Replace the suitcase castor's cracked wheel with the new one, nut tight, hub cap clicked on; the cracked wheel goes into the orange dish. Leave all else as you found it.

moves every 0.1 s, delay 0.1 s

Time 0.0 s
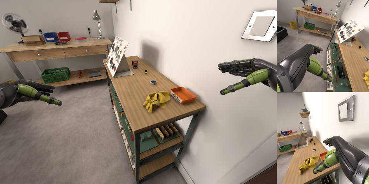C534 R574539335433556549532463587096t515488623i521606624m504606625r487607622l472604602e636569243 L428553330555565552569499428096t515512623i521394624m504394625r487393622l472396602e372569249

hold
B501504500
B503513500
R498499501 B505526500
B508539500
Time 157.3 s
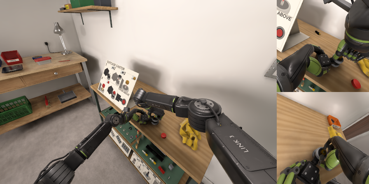C534 R530631373501600500595499532010t517529606i518565606m507543565r490541558l478541553e561561316 L513634375582557496492504400045t520483624i525422625m508423625r490457556l478459551e433611286

R501500500500446500500
R500500500500444501500
R500499500500444501500
R501499500501444500500
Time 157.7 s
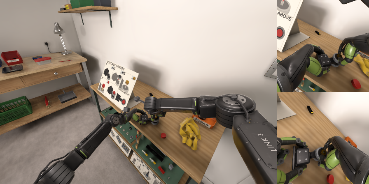C534 R530631373500600500551500586010t517529606i518565606m507543565r490541558l478541553e577556314 L512634375582557496492504400045t520483624i525422625m508423625r490457556l478459551e432611286

R500500500501445501500t500503501i500497502m500500509r500500508l501498507
R500500500500449501500t501507498i501494499m500500508r500500507l501498506
R499500500500453501500t502517493i503485493m500501504r500500503l501500503e515483492
R498500500500477501500t503523487i505479486m500500497r500500497l500500497
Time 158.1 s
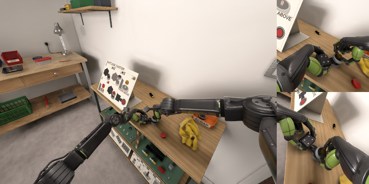C534 R530631373501600500468501595005t518533605i518564607m507543572r490540564l479539558e594551308 L512634375582557496492504400045t520483624i525422625m508423625r490457556l478459551e432611287

R498499500500513501500t502516491i503483490m500500497r500500497l501500497e497506502
R498499500500537501500t502514493i503485493m500500497r500500497l501500498
R498498500500548500500t502512494i502486494m500500497r500500497l501501498
R497498501500554500500i498487494m500500497l500500498
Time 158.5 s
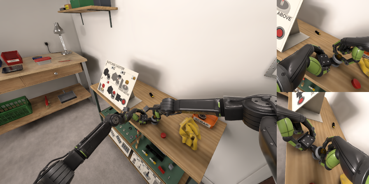C534 R530631373500600500506500600004t516534605i522562607m507544568r490540560l479540555e590553310 L512634375582557496492504400045t520483624i525422625m508423625r490457556l478459551e432611287

R497499501500557500500t503508496i497491496m500500497r500501497l500500498
R498499501500558500500t503507497i500493497m500500497l500500498
R499499500499558499500t502506497i501495498m500500497r499501498
R499499500499557499500t501504498i500497499
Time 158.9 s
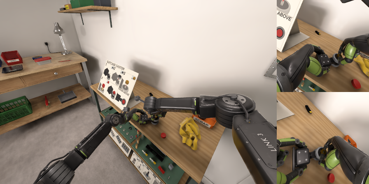C534 R530631373499600500577500563005t518532606i519562607m507543564r490541557l479540552e571558315 L512634375582557496492504400045t520483624i525422625m508423625r490457556l478459551e432611287

R499499500499553499500t500502499i500499499m500500501r500500501
R499499500499549500500t500499500i500501500m500500502l500500501
Rt500497500i500502500
R501499500500492500500i499502500
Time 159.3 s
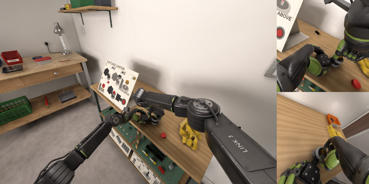C534 R530630373500600500600500507007t517532606i518564607m507543565r490541558l479540553e556563316 L513634375582557496492504400045t520483624i525422625m508423625r490457556l478459551e433611287

R502499500501465500500
R502500500501452500500t500498500m500500501
R500500500500447500500
R500500499500444500500
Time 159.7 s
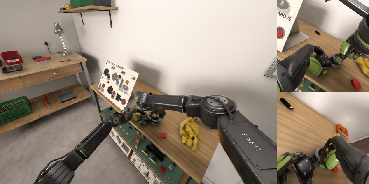C534 R530631373500600500577500564011t517528606i517565607m507543566r490541558l479540553e571557315 L512634375582557496492504400045t520483624i525422625m508423625r490457556l478459551e432611286

R500500499500444500500
R500500500500444500500
R500500500501444500500t500504501i500496501m500500508r500499508l500499507
R500499500501448501500t501510496i502491496m500500506r500499506l500499505
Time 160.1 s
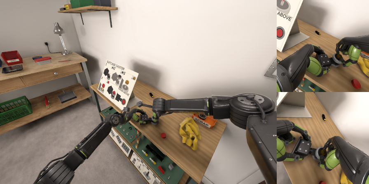C534 R530631373501600500514500599011t517528606i518565607m507543567r490541559l479540553e585554312 L512634375582557496492504400045t520483624i525422625m508423625r490457556l478459551e432611287

R499500499500453501500t503521490i504481490m500500502r499500502l500500502e516485492
R498500500t503522487i505479486m500500497r500500497l501501497
R498499500500509501500t502516492i503483491r500500497e499506501
R498499500500535501500t502514494i503485493m500500497r500500497l501501498
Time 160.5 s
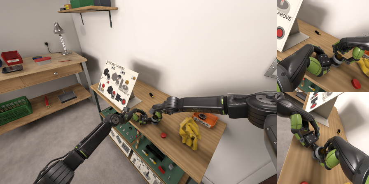C534 R530631373501600500471501596004t518534605i520563607m507543569r490540561l479540555e594551308 L512634375582557496492503400045t520483624i525422625m508423625r490457556l478459551e432611286

R498499500500548501500t501510495i500488494m500500497r500500497l500501498
R497499501500554500500t502508496i496491496m500500497l500500498
R498500501500557500500t503507496i499492496m500500497r500501497l500500498
R498499500500558500500t502506498i501495498m500500497l500501498
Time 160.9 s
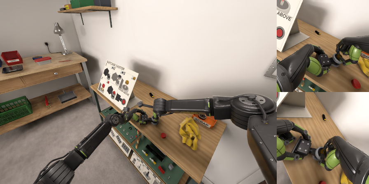C534 R530631373500600500534500594005t517533606i518562607m507543566r490540559l479540553e586554311 L512634375582557496492503400045t520483624i525422625m508423625r490457556l478459551e432611287

R499499500499558499500t502503498i501497498m500500497r500501498l500501498
R499499500499557499500t501500500i500499500
R499499500499554499500i500499500m500500501l500499500
R499499500500550500500t500499500i499500500r500500501l500499501
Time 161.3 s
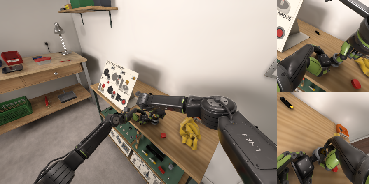C534 R530631373500600500592500539006t517532606i518563607m507543563r490541557l478541551e566560316 L512634375582557496492504400045t520483624i525422625m508423625r490457556l478459551e432611287

R500500499500539500500t500497500i500502499
R500500499499520500500i500503499
R500499499499506500500
Rt500499499i500501500
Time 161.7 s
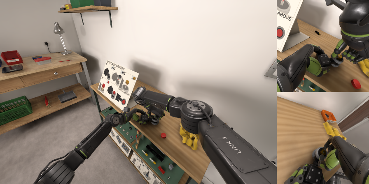C534 R530630373500600500600500496010t517529606i518565607m507543565r491541558l478540552e551564315 L513634375582557496492504400045t520483624i525422625m508423625r490457556l478459551e433611286

hold
R500500500500492500500t500499500m500500504r500500502l500500502
R500500500501474500500i500500501m500500506r500500504
R501499500501460500500m500500506r500499503l501499505
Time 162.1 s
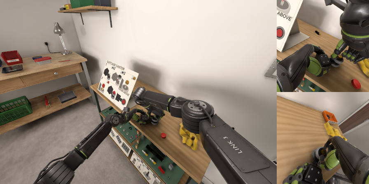C534 R530631373500600500600500505011t517528606i518566607m507543567r491541559l478540553e551564315 L513634375582557496492504400045t520483624i525422625m508423625r490457556l478459551e432611286

R502499500500452500500m500500505
R501500501500447500500r499500502l501499504
R501500500500445500500i500501500r500500502
R501500500500444500500r500500502
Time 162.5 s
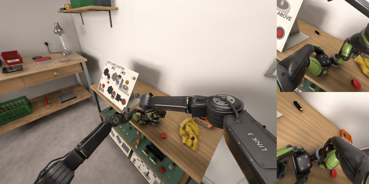C534 R530631373501600500571499571011t517528606i518566608m507543573r490540562l479539558e570558315 L512634375582557496492504400045t520483624i525422625m508423625r490457556l478459551e432611286

R501500500500444501500r500500502
R500500500501445501500t500504500i500496500m500501501r500500503l500500501
R500499500501448501500t501510497i501491497m500501500r500500501l500501500
R499500500500452501500t502521491i503481490m500500497r500500498l500501498e518486491
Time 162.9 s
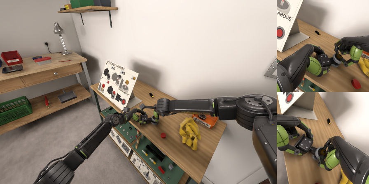C534 R530631373501600500497500600010t517529606i518565607m507543573r490540565l479539559e589554310 L512634375582557496492504400045t520483624i525422625m508423625r490457556l478459551e432611287

R500500501500471501500t503524486i505478485l501500497
R500499501500506501500t502518491i504482490m500500497r500500497l501500497e500501500
R500499501500533500500m500500497r500500497
R499499501500547500500t501516492i503483491m500500497l500500498
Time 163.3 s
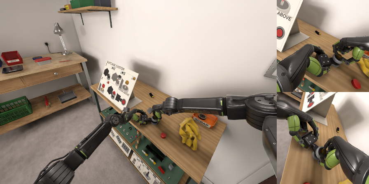C534 R530631373500600499485501599005t518534605i518563607m507544570r490540562l479539556e592552309 L512634375582557496492504400045t520483624i525422625m508423625r490457556l478459551e432611287

R500499501500554500500t501514493i503484492m500500497r500500497l500500498
R499499501501557500500t500511494i501488493m500500497l500500498
R499499501500557499500t502507496i496493496m500500497r500501497l500501498
R500499500500557499500t501504498i500496498m500500497l500501498
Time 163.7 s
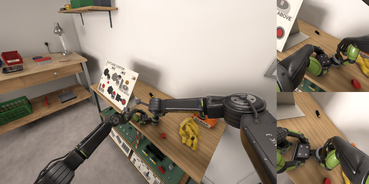C534 R530631373499600500552500586005t517533606i518562607m507544566r491540559l479540554e582555313 L512634375582557496492504400045t520483624i525422625m508423625r490457556l478459551e432611287

R500499500500557499500t501503498i501497498
R500499499499553500500t500501499i500498499m500500501r500499500l500499500
R500499499499549500500t500499500i500500499r500499501l500499501
R501499499499532499500t499497501i499502500
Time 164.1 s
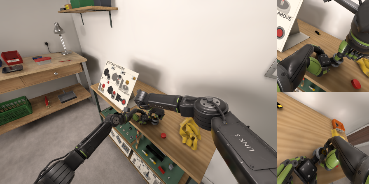C534 R530631373500600500599500514007t517532606i518563607m507544565r491540558l478540553e556562316 L513634375582557496492504400045t520483624i525422625m508423625r490457556l478459551e432611286

R501499499500497499500t499496501i499503500r500500501
R501499500501468500500t500498500i500502500
R502499500501453501500t500499499
R501500500500446500500m500500504r500500503l500500503
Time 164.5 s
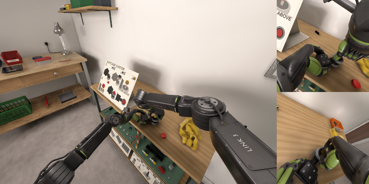C534 R530631373500600501594499535011t517528607i517566607m507544566r491540559l478539553e559561316 L512634375582557496492504400045t520483624i525422625m508423625r490457556l478459551e432611286

R501500500500444500500t500499500m500500506r500500504
R501500501500444500500l500500503
R500499501500444501500
R500500500500444501500t500503500i500497500m499500503r499500504l501500503
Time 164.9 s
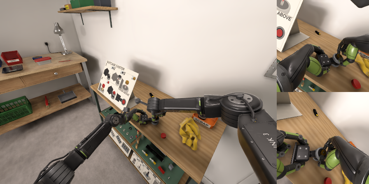C534 R530631373501600500529500596012t517528606i518566607m507544571r491540563l478539557e584554312 L512634375582557496492504400045t520483624i525422625m508423625r490457556l478459551e432611286

R500500500501447501500t501509497i501493497m499500502r499500503
R500500500501452501500t502520491i503483491m500500499r499501500l501500500e520487490
R499499500501468501500t503526485i505477485m500500497r500500497l500500497
R499499500500502500500t503523487i505478486r500500497l501500497e500501500
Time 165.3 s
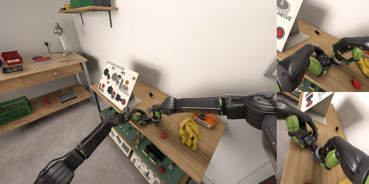C534 R530631373501600500464500593006t517533605i518564607m506543571r490540564l479539557e594549308 L512634375582557496492504400045t520483624i525422625m508423625r490457556l478459551e432611287

R499499500500531500500t503522488i505478487m500500497r500500497l501500498e492512505
R499498501500546500500t503518490i504481490m500500497r500500497l501501498
R499499501500553501500t502515492i503483492m500500497l500500498
R499499501500557500500t502514492i503485492m500500497r500501497l500500498
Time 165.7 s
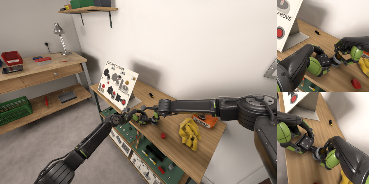C534 R530632373500600500510500599004t517534606i518562607m506543568r490540561l479540555e590554310 L512635375582557496492504400045t520483624i525422625m508423625r490457556l478459551e432611287

R499499501500558500500t502512494i501488494m500500497r500501497l500500498
R499499501500557499500t503508496i498492496m500500497l500501498
R500498500499557499500t503504498i500496498
R500498499499554500500t501502499i501498499m501500500
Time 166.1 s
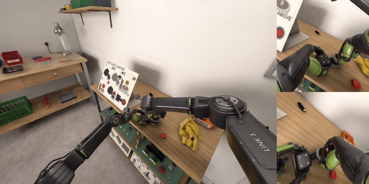C534 R530632373500600500586500551005t516532606i518561607m506543564r490541558l478541552e567560316 L513635375582557496492504400045t520483624i525422625m508423625r490457556l478459551e433611287

R500498499499550500500t499500500i501500500m500500502r500500501l500499501
R500499499499536499500t500498500i501502499
R501499499500502499500t500496501i500503499
R501499500501471500500
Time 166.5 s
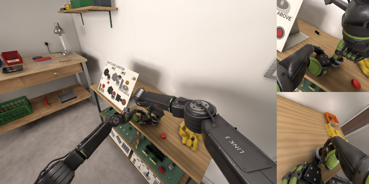C534 R530631373500600500600500505007t515531606i519563607m506543566r490541558l478540553e553564315 L513635374582557496492504400045t520483624i525422625m508423625r490457556l478459551e433611286

R503499501501454500500t500498500
R502500500500447500500t501499499m500500502r500500502l501500502
R501500500500445500500m500500504l501500503
R500500500500444500500l500500503
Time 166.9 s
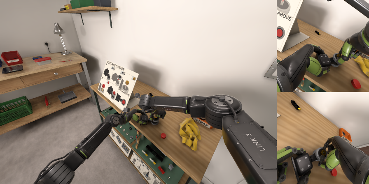C534 R530631373500600500574500568011t516528606i519565607m506543567r490541559l479539554e569559315 L512635375582557496492504400045t520483624i525422625m508423625r490457556l478459551e432611286

R500500500500444500500r500500502l500500502
R500499500501444501500t502502501i499499501m500500505r500499506l500500504
R501499501501449501500t501504499i499497499m500500504r500499505
R500499501501456501500t502515494i501487494m500500501r500500501l501500500e522491489
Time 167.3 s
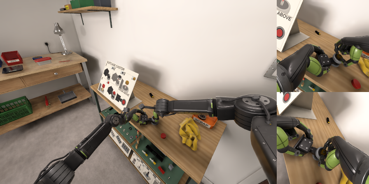C534 R530632373501600500493500600009t517530606i518565607m506543573r490540565l479539559e591554309 L512635375582557496492504400045t520483624i525422625m508423625r490457556l478459551e432611286

R500500501500462501500t503524487i504479487m500500497r500500497l501500497
R499499500500489501500i504480488e506503497
R499499500500522500500t503519490i504481490m500500497r500500497l501500498e498514502
R499499500500542500500t502516491i503483491m500500497r500500497l500500498
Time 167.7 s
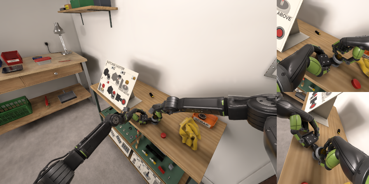C534 R530631373500600499476501597006t517533606i518564607m506543570r490540562l479539556e594553308 L512633375582557496492504400045t520483624i525422625m508423625r490457556l478459551e432611287

R499499501500551500500t503515492i503484492m500500497l500500498
R499499501500556500500t502514492i503485492m500500497r500500497l500500498
R499499500500558500500t502513493i502487493m500500497l500501498
R498499501500558499500t502511494i499489494m500500497r500501498l500501498
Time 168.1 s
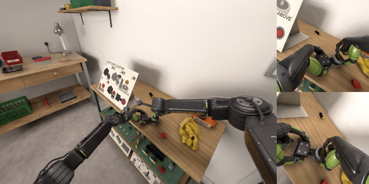C534 R530630373499600500551501586006t517532606i519563607m506543566r491540559l479540553e580557313 L512634375582557496492504400045t520483624i525422625m508423625r490457556l478459551e432611287

R499499500499557499500t502510495i500491495m500500497r499501498l500501498
R499499500499556499500t501506497i500495497m500500499r500500499l500500499
R499499499500552499500t500501500i501499500m500500501r500499501l500500501
R500499499500547499500t500498500i501502500m500500502
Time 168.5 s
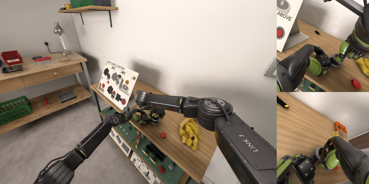C534 R530630373500600500597500523006t516532606i518563607m506543564r490540558l478540552e559563316 L512634375582557496492504400045t520483624i525422625m508423625r490457556l478459551e432611287

R500499499500531500500t501497501i501503500
R500499499500513500500
Rt500498500
Ri499501500m500500503r500500502l500500502
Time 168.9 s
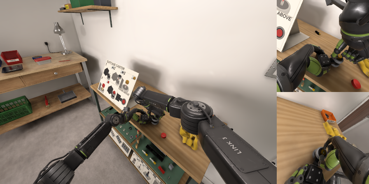C534 R530630373500600500600500495011t517529607i519565607m506543566r491539559l478540553e551565315 L513633375582557496492504400045t520483624i525422625m508423625r490457556l478459551e432611286

R500499499500498500500t500499500m500500506l500500503
R500499500500485500500m500500506r500500505l500500503
R501499501500468500500i499500501m500500505r500501504
R502500501500456500500l500500502
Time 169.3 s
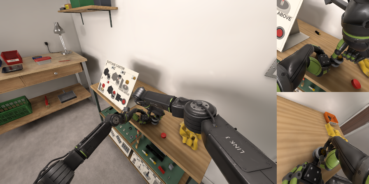C534 R530630373500600500599500511012t517528607i518566607m506543572r491539562l478540556e553564316 L513633374582557496492504400045t520483624i525422625m508423625r490457556l478459551e432611286

R502500500501451500500m500500502r500500502
R501500500501449500500t501503499i501497499r500500502l501499503
R501500500500449500500t501514494i502488494m500500499r499500500l501499500
Rt503523488i504480488m500500497r500500497l501500498
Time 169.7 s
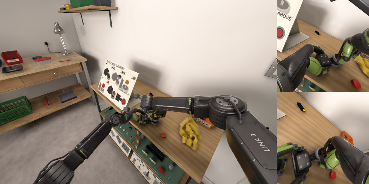C534 R530630373501600500567499574010t517529606i518565607m506543574r491540565l479540559e572558315 L512634375582557496492504400045t520483624i525422625m508423625r490457556l478459551e432611287

R500499500500512501500t503524487i504480488
R499499500500542501500t502521489i503482490m500500497r500500497l500500498
R499499500500552500500m500500497r500500497l500500498
R500499500500552500500t502511495i501490495m500500499r500500499l500500499
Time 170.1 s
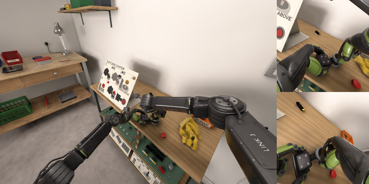C534 R530630373500600500586500551005t515532606i521562607m506543570r490540561l479540556e567560316 L512634375582557496492504400045t520483624i525422625m508423625r490457556l478459551e432611287

R500499500499549500500t501499499i499499499m500500502r500500501l500500501
R500500499499536500500t501497500i498502500m500500502
R500500499500503500500
R501499500501472500500
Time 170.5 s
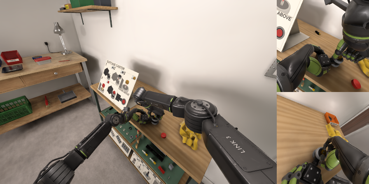C534 R530630373500600500599500511009t516530606i519564607m506543571r490540562l479540556e555563316 L513633374582557496492504400045t520483624i525422625m508423625r490457556l478459551e433611286

R502499500501456500500t500501500
R501500499500451500500
R501500500500450500500t500501499
R501500500500450500500
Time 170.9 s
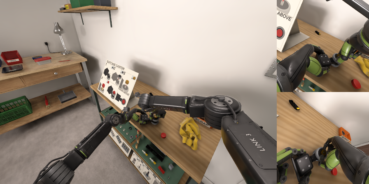C534 R530630373500600500576500565009t516530606i519564607m506543571r490540562l479540556e569559315 L512633375582557496492504400045t520483624i525422625m508423625r490457556l478459551e432611286

R501500500501450500500
R501500501501450501500t501500500i499496501m500500503r500501504l500499503
R501500501500449501500
R501500501500451500500i499499501e529493487
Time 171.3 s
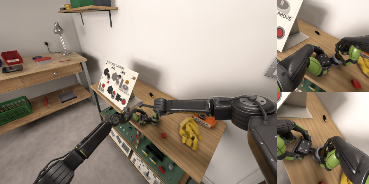C534 R530631373500600500512500599008t517530606i519563607m506543572r490540564l478539558e587555311 L512634375582557496492504400045t520483624i525422625m508423625r490457556l478459551e432611287

R500500500501468500500t501510496i501492496m500501500r500500499l501500500
R499500500501488501500t502521489i504482488m500500497r500500497l501501498
Rt503526485i505477483
Rt504527484i506476482m500500497r500500497l501500497
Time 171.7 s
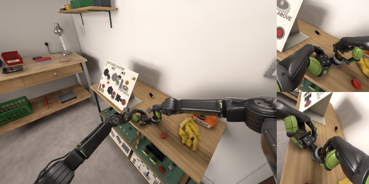C534 R530632373500600501475500597006t518532605i518563608m506543571r491541564l479540558e595554307 L512634375582557496492504400045t520483624i525422625m508423625r490457556l478459551e432611287

Rt503528483i506475481m500500497r499500497l500500498
Ri506474480m500500497l500500498
R499500500500501500500m500500497r500500497l500500498
R499501500499509500500
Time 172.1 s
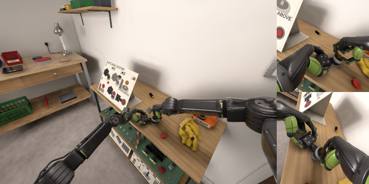C534 R530632373500600500475500597005t517533606i518563608m506543568r490540561l479540555e595554307 L512634375582557496492504400045t520483624i525422625m508423625r490457556l478459551e432611287

R499501501499518500500t504526482m500500497r500501497l500501498
R499501501499524500500
R499501501500525499500t505526483m500500497r500501498l500501498
R499501501500525499500
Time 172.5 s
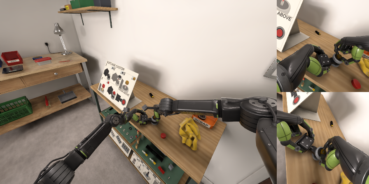C534 R530631373500600500505500600005t515533606i518563608m506543565r490541558l478541553e590555310 L512634375582557496492504400045t520483624i525422625m508423625r490457556l478459551e432611287

R500501501500525500500i506474480m500501498r500501498l500501498
R500501501500525500500
R500501502499525499500
R501501502499525499500
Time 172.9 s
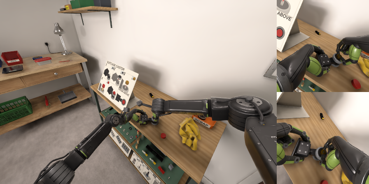C534 R530631373499600500535500594006t513533606i518563608m506544563r490542556l478542551e585556312 L512634375582557496492504400045t520483624i525422625m508423625r490457556l478459551e432611287

R501501502500525499500t508525484i506475481m500501500r499501499
R501501502500526499500
R501501502499526499500
R501501502499526499500
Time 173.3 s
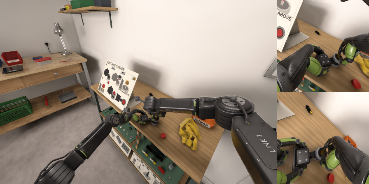C534 R530631373500600500566500576006t513533606i518563608m506545563r490543556l478542551e577558314 L512634375582557496493504400045t520482624i525422625m508423625r490457556l478459551e432611287

R501501501500525500500
R501501501500517500500
hold
hold
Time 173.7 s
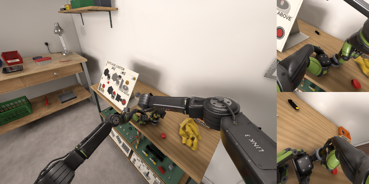C534 R530631373500600500583500555006t510533606i518563608m506545563r490543556l478542551e568560316 L513634375582557496492504400045t520483624i525422625m508423625r490457556l478459551e433611287

R502500500500508499500t512524484i505476482
R502500500500513499500
R501500500500511500500
hold
